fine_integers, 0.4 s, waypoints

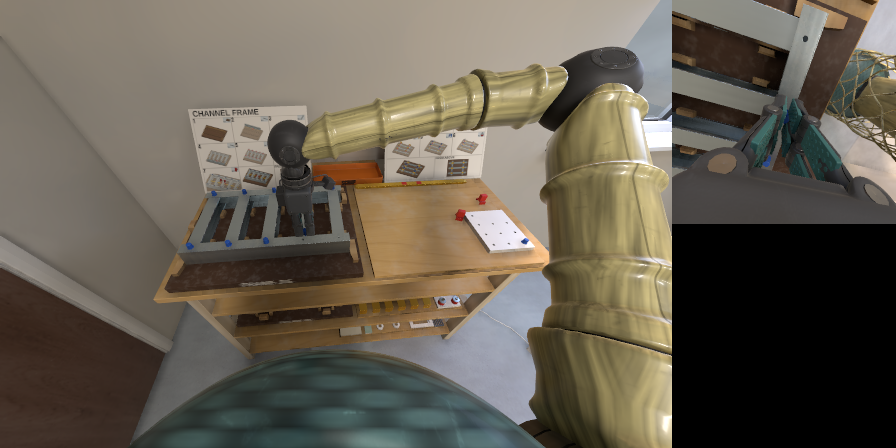R 533 83 122, 0 -1 -100, -100 -9 0, 6. Base. Head 0 46. Camera 131 0 553, 70 0 -72, 0 -100 0
53329,8311,12230,23208,-21122,80,640,0,0,0,4,7995

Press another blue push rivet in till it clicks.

53275,9115,11668,23243,-21175,2,0,1,2,1,2,7990
